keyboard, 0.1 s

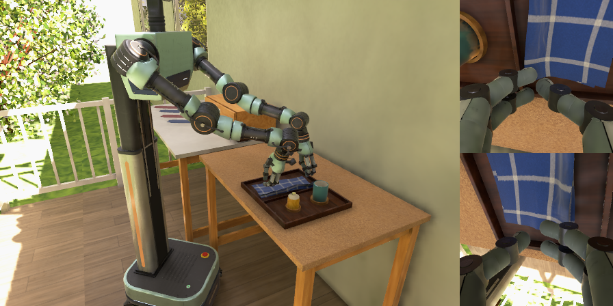R 145 602 1116, -28 90 34, 26 41 -87, 10, tips 0 -15 145, 12 12 146, -12 12 146. L 334 602 1181, 20 97 -14, -31 20 93, 0, tips 0 8 144, 12 -8 146, -12 -9 146. Base. Camera 677, -1 39 92, 100 2 0

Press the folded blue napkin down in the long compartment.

R> f9 s1 k1 q1 x3 thumb 0 -1 0 index 0 3 0 middle 0 3 0 L> f10 k1 l1 z3
